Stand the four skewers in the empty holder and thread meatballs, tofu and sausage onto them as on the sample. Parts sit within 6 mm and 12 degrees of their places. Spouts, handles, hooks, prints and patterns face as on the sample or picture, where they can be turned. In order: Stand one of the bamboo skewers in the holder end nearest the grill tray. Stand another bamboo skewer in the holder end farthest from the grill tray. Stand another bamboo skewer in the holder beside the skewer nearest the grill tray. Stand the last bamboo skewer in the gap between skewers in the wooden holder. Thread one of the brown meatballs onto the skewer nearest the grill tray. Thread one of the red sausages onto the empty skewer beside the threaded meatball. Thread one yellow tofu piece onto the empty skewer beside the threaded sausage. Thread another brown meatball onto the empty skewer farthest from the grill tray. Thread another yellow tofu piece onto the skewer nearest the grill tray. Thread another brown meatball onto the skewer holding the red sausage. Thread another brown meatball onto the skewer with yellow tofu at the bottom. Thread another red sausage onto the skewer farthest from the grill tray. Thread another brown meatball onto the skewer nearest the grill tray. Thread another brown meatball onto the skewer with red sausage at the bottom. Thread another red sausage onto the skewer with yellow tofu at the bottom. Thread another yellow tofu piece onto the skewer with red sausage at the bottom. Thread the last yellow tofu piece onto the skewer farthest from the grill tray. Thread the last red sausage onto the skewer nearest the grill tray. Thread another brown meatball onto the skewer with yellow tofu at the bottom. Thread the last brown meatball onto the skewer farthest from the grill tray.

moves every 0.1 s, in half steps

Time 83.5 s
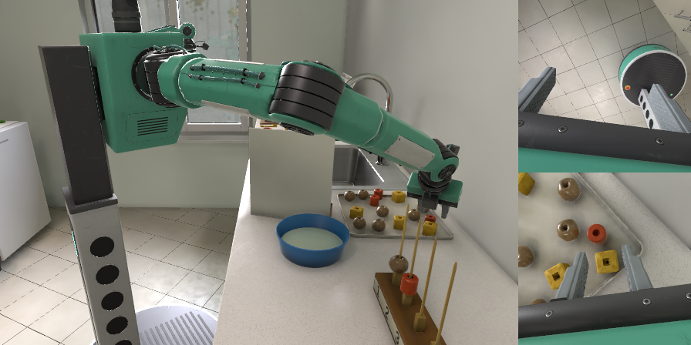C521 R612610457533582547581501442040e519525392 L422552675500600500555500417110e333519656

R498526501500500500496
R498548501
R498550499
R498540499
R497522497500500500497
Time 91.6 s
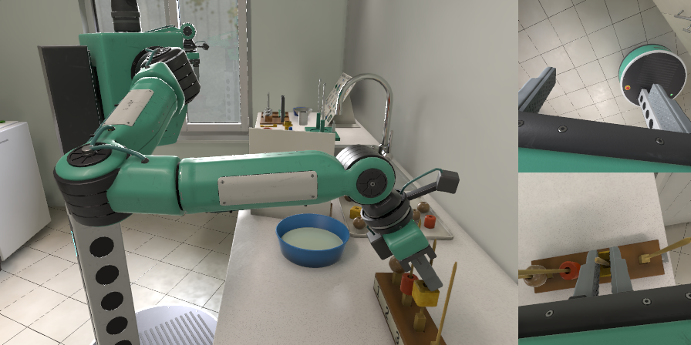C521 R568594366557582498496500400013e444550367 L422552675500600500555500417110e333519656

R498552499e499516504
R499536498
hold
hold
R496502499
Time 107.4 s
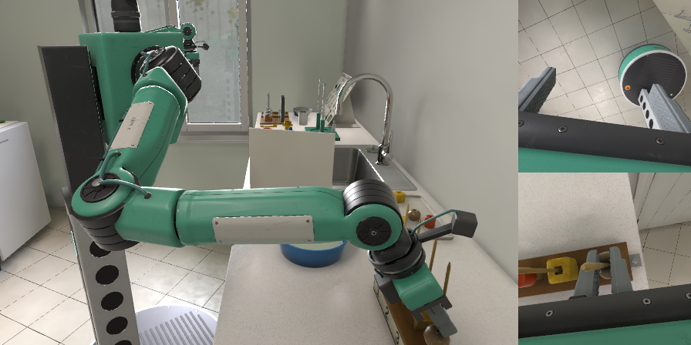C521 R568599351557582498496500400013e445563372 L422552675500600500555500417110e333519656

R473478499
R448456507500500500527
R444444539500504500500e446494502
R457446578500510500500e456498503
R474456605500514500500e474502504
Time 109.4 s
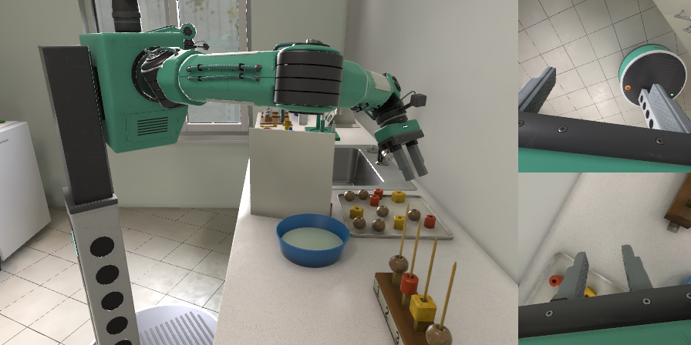C521 R592580445531582451416499445040e519517393 L422552675500600500555500417110e333519656

R553532607501528498500e600460630
R542540606501522498500
R532548606502516499500
R524554606502512499500
R520560606502510501500
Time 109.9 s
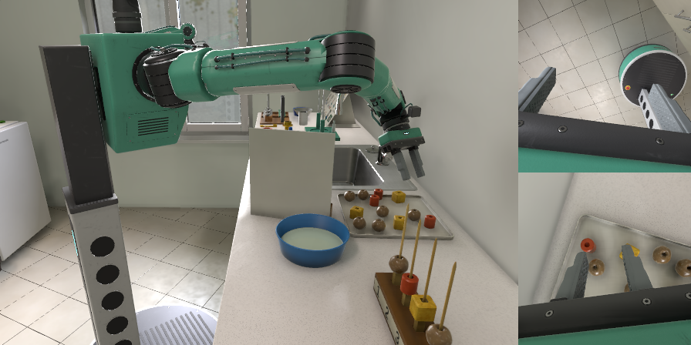C521 R603593474522582447408500461040e541514426 L422552675500600500555500417110e333520656

R518562604500510500500
R518562604501510498500
R518562604501508498500
R517554593502506501500
R513544576502506501500
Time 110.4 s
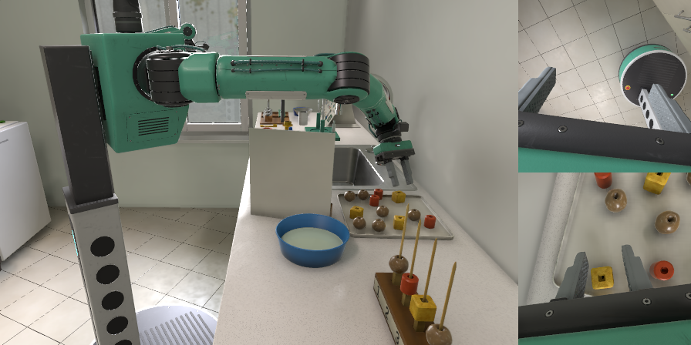C521 R608609501517582445405499469040e549524458 L422553676500600500555500417110e333520656

R507526543
R500508515
R499498498501500498500
hold
R501500496500500500497
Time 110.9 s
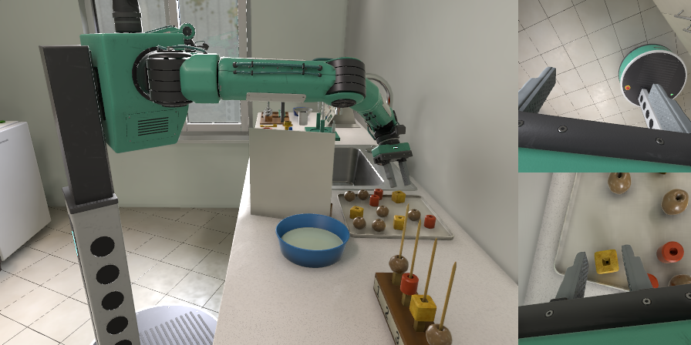C521 R608611505517581445405500470039e549528465 L422552675500600500555500417110e333520656

R501520496500500500496
R499546498
R499552498502500501497
R499542498e497520520
R499524498501500498497e498514516
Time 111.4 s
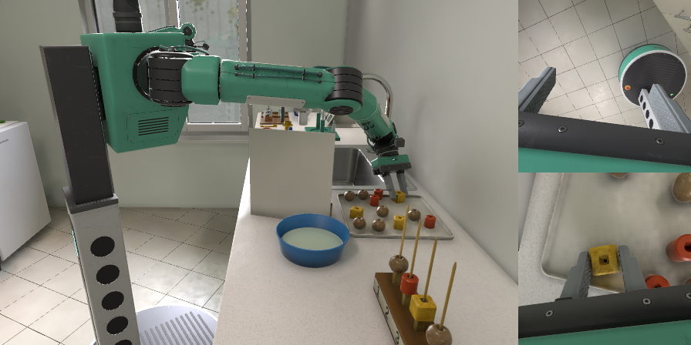C521 R608622505517582445405500470030e549533468 L422552675500600500555500417110e333520656

R499510498e499510512
R499506496500500500500
R501500496500500500497
hold
R499498498
hold
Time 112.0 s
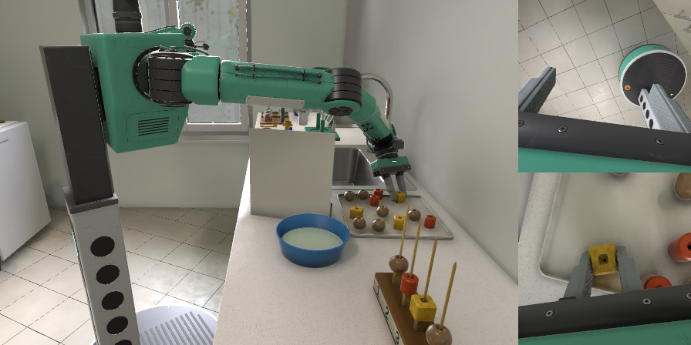C521 R608623505517581445405500470027e548533469 L422552676500600500555500417110e333520656

hold
hold
R499498496
hold
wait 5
R499466498
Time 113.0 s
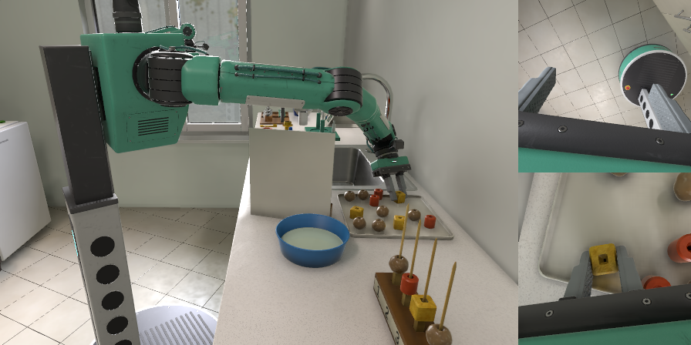C521 R608622504517581445405500470027e549533469 L422552676500600500555500417110e333520656

R497432495
R492404481502496501500
R482398464502488501497
R469408438500480500496
R458426415498472501510
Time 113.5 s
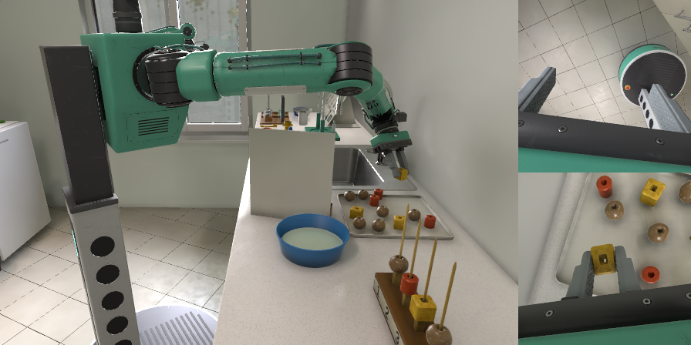C521 R604598495524582447409501460028e548519452 L422553676500600500555500417110e333520656

R456442410498472501500
R472466443500482500497
Re494490482
R500500500499500502497
hold
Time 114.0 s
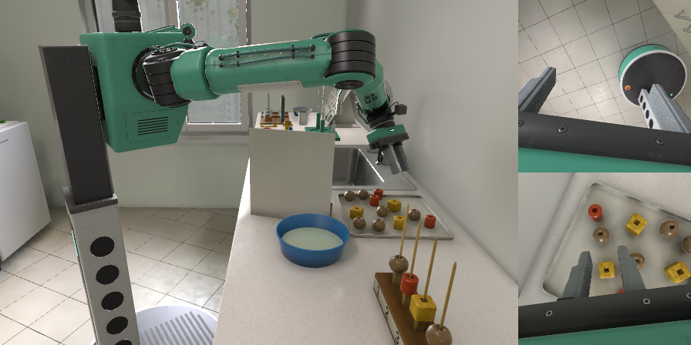C521 R599592486529582450413500450030e544513435 L422553676500600500555500417110e333519656

R498500499500500500497
hold
R497498495500500500500
hold
hold
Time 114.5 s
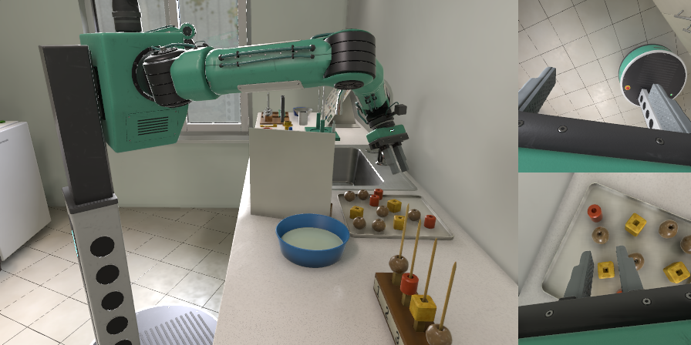C521 R599592486529582450414500450027e544513435 L422552675500600500555500417110e333519656

R499518502500502500513
R501540504
R502560509500504500500
R501570511500504500500
R501564511500504500500
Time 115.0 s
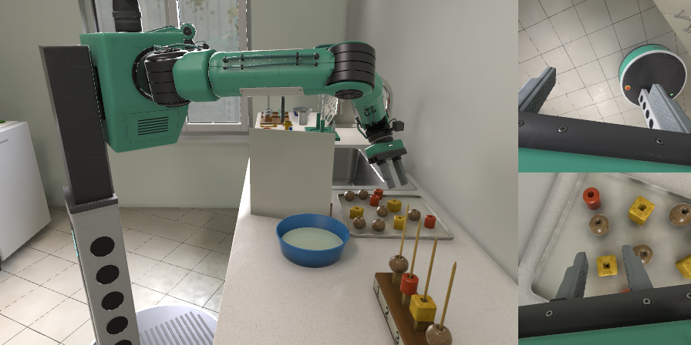C521 R600606488527582449412499452040e546518440 L422552675500600500555500417110e333519656

R502550507
R501526504
R498508499
hold
hold
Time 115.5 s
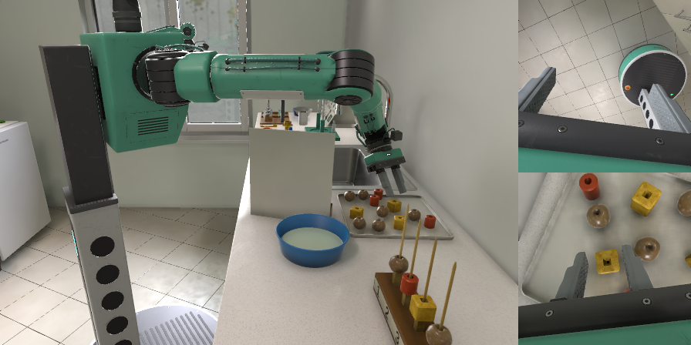C521 R600611489527582449412500453040e547522443 L422552675500600500555500417110e333519656

R499524498502502501497
R499550498502502501496e505522522
R499552498500500500500
R498540499500498500497
R499520498
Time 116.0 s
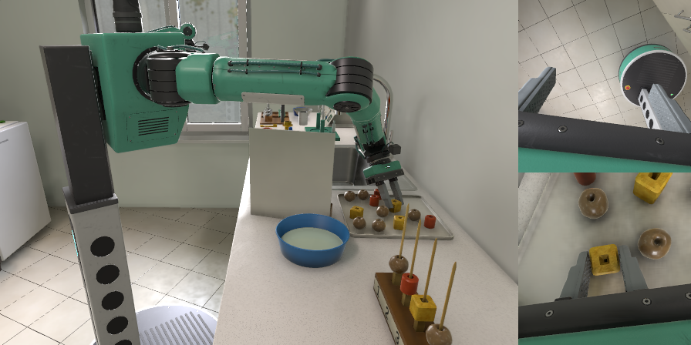C521 R600622489526582449412499453033e548526447 L422553676500600500555500417110e333520656

R499508498500500500497
hold
R499500498501500498497
hold
R499498498500500500500
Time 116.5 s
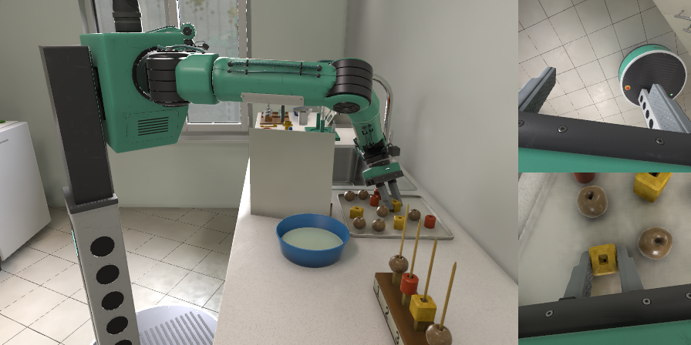C521 R600623489527582449412500453028e548527447 L422552675500600500555500417110e333520656

R499498498500500500497
hold
hold
hold
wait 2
R499464498
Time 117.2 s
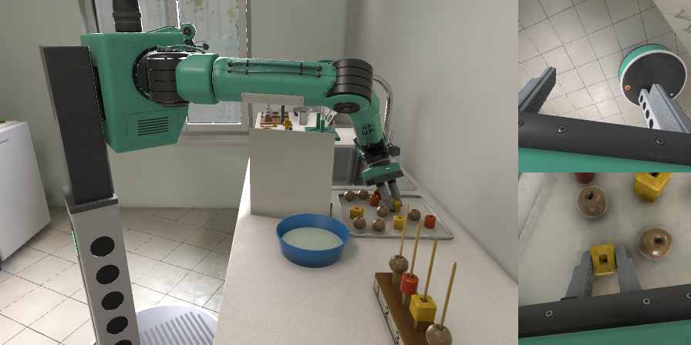C521 R600622489527582449412500453025e548527447 L422552675500600500555500417110e333520656

R497426495500498500500
R494402476500492500500
R486398451500486500500
R478414420500476500500e463456389
R469434399500470500500e446482366
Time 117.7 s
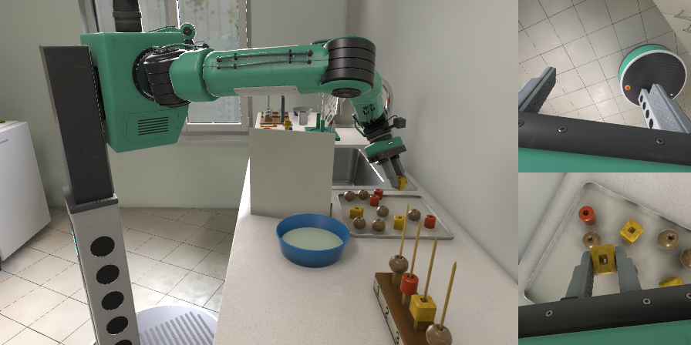C521 R596598477534582453419500441025e542516428 L422552676500600500555500417110e333519656

R464444387499468502500e428506351
R463446389500468500500
R458450392500468500500
R451452394498470499500
R446452393498472499500
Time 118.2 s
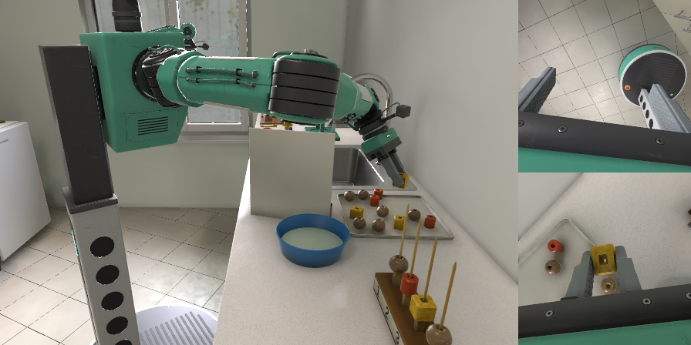C521 R585585448546582465440500420025e517521390 L422552675500600500555500417110e333519656

R444454392500474500500
R444458392500474500500e357570415
R441460394498474501500e351578430
R443460394498472501500e354574451
R444460392500468500500e350564467
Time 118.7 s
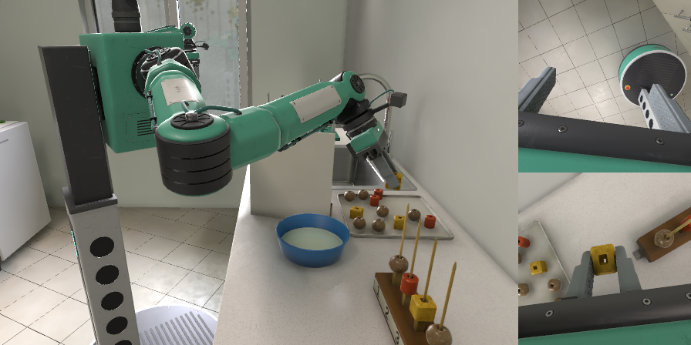C521 R570574420553582479462500407025e477540369 L422552675500600500555500417110e333519656

R447466393500462500500e354554480
R450468392498458499500e364542491
R457474404498460499500e390530500
R468482423498466499500e422520504
R485490457500478500500
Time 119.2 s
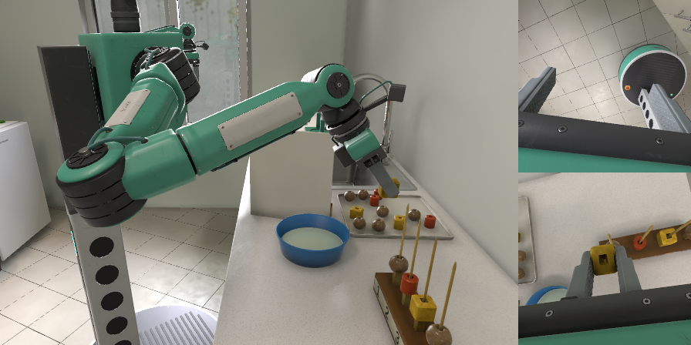C521 R560567397557582496493500400025e445550367 L422552675500600500555500417110e333519656

hold
hold
hold
hold
hold
R496500499
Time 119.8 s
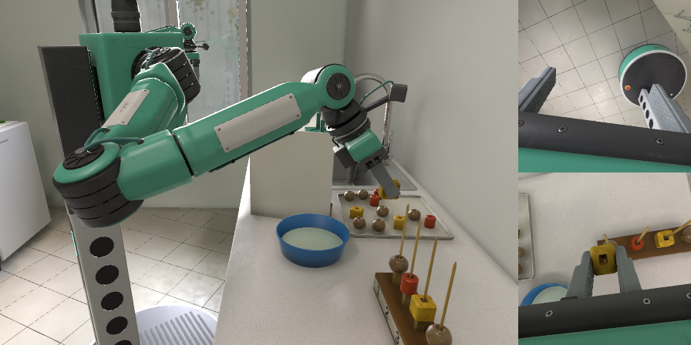C521 R559567396557582499497501400025e444550367 L422552675500600500555500417110e333519656

hold
hold
hold
R517500498
R534502497
R544502497498500499500
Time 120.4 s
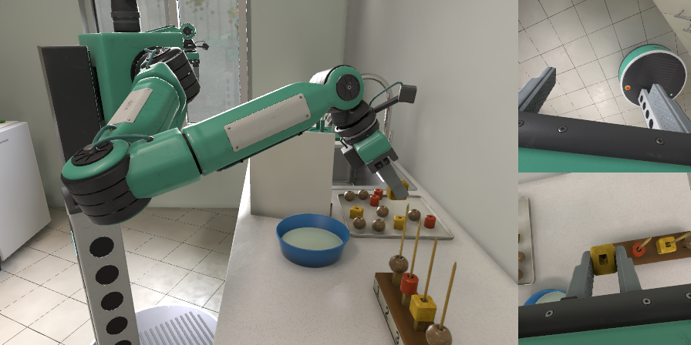C521 R564567396557582499497501400025e447549367 L422552675500600500555500417110e333519656

R540504496
R524508496
R505514497e504506501
R497516497e496508501
R496516499e496506501
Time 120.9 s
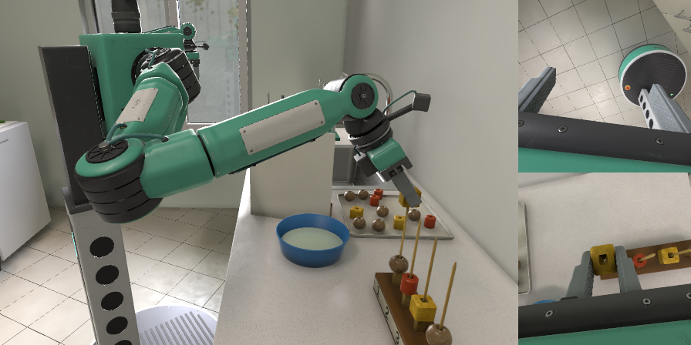C521 R568571395557582498497500400025e451548367 L422552675500600500555500417110e333519656

R498518499e496504501
R498520499e496504501
R498514499
hold
hold
hold
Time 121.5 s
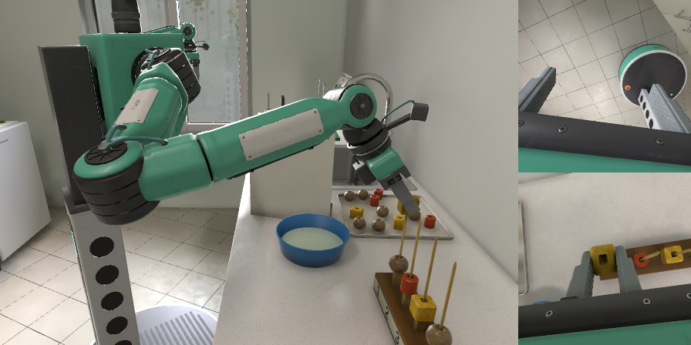C521 R568574395557582498497500400025e450549367 L422552675500600500555500417110e333519656

R498498499500500500513
hold
hold
hold
R499496498
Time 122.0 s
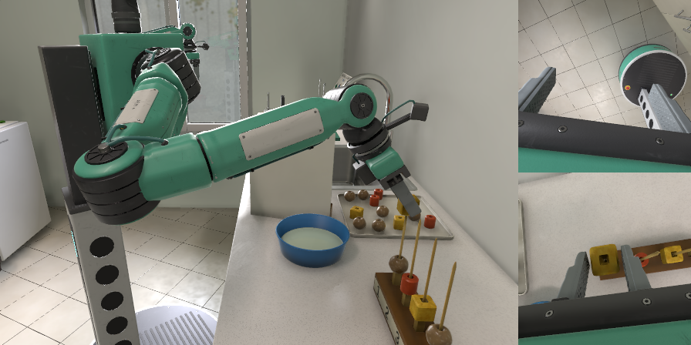C521 R568574395557582498497500400038e451549367 L422552675500600500555500417110e333519656

R501484498
R501470498
R500464500
R500464500e514500502
R500478500e508500500
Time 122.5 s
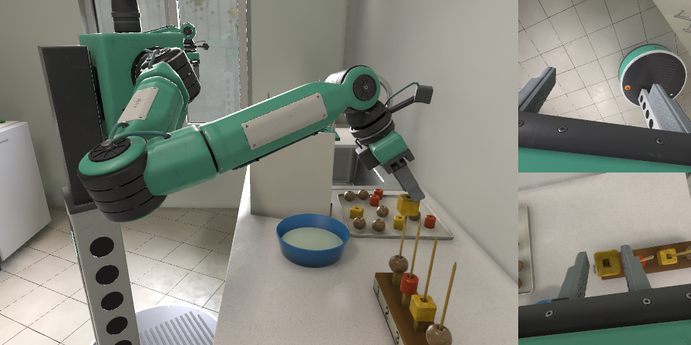C521 R569567395557582498497500400038e453548367 L422552675500600500555500417110e333519656

Re506502502
R499498498
R499498498500500500475
hold
hold
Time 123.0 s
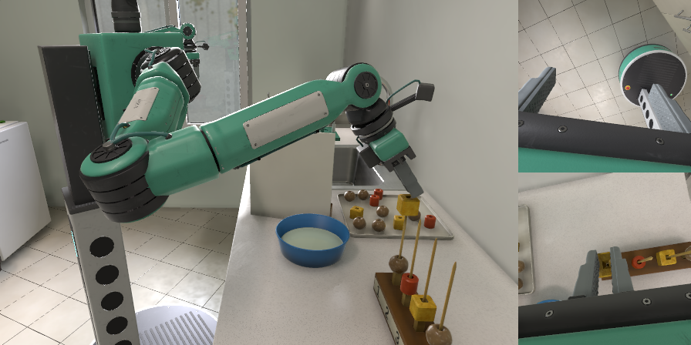C521 R569567395557582498497500400013e453548367 L422552675500600500555500417110e333519656

hold
R498502499
R496524499
R496550499
R496564499
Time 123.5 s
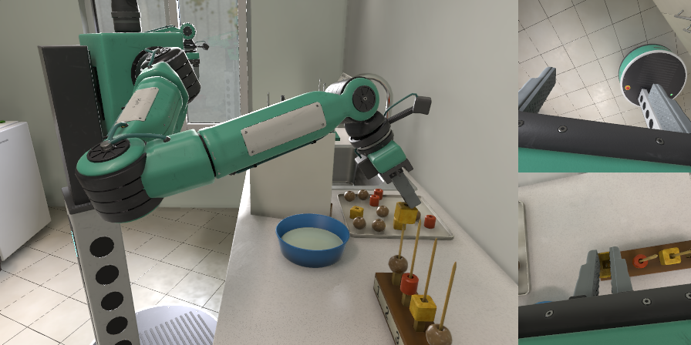C521 R569573395557582498497499400013e452548367 L422552675500600500555500417110e333519656

R498568499e487512503
R499572498e489516503
R499570498e491514504
R497558497e493510502
R498542499e496506501
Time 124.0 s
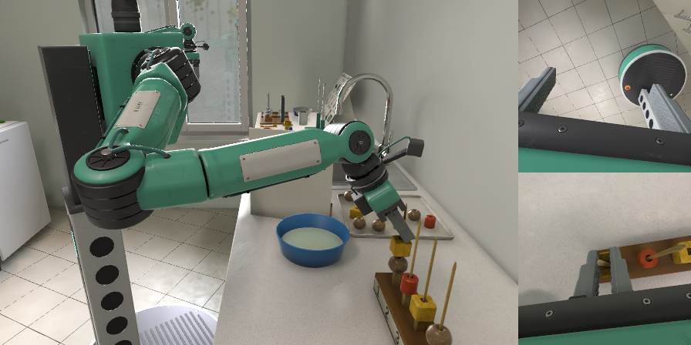C521 R569590395557582498497500400013e449551367 L422553675500600500555500417110e333519656

R499522498
R498506499
hold
hold
R471476499
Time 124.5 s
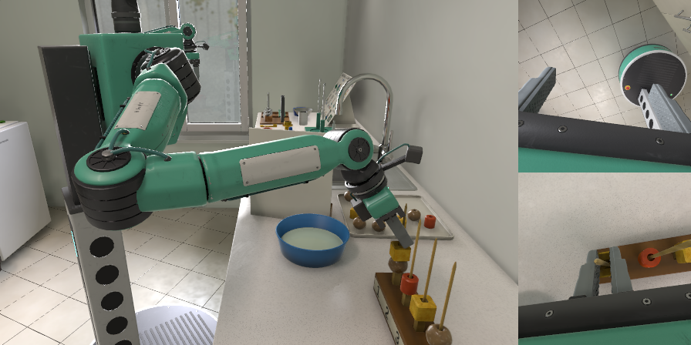C521 R568592395557582498497500400013e449552367 L422552675500600500555500417110e333519656

R448456507502502501530
R453460546500506500500e481502501
R477478587500510500500e529504501
R513498609500516500500e579492498
R541512612500522500500e620480501
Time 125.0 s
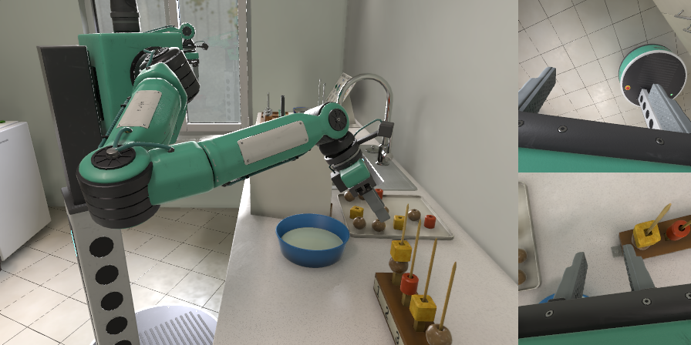C521 R563586414557582492487500401043e451551367 L422552675500600500555500417110e333519656

R561516605500526500500e652464511
R573514598502530501500e669444524
R581514592502534501500e681424543
R582514588500534500500
R579518585500532500500
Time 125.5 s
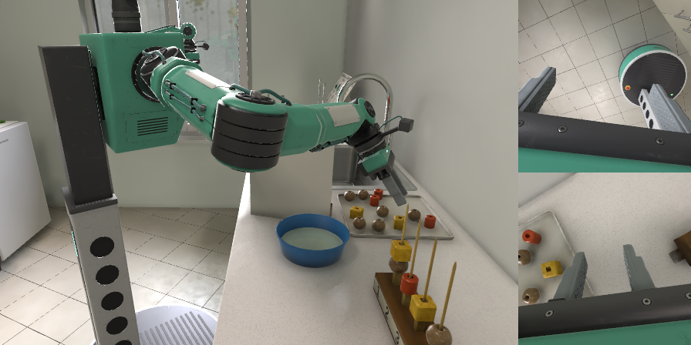C521 R584591439552582476459499409043e496534376 L422552675500600500555500417110e333519656

R573524585501530498500e649408601 Le499500502
R570534589501526498500e634448612
R564548593500524500500e617480620
R560556594502522501500
R556558593502520499500
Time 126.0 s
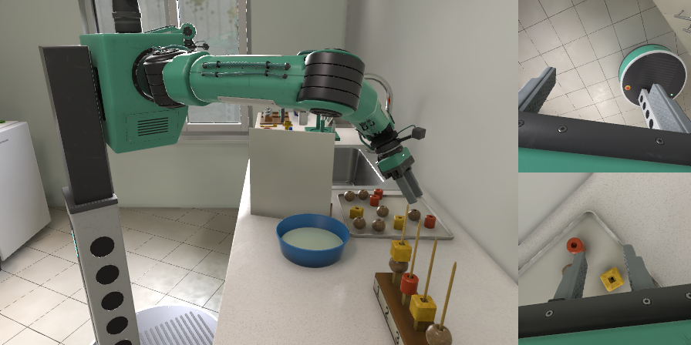C521 R603603463545582464438499421043e530521406 L422552675500600500555500417110e333519656

R548554583501516498500
R537544564500512500500
R521524537
hold
hold
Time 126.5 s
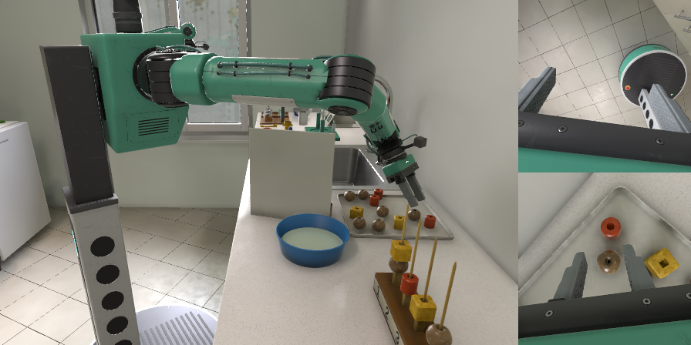C521 R610611475542582461433499426043e541524425 L422552676500600500555500417110e333519656

hold
hold
hold
hold
R501498498
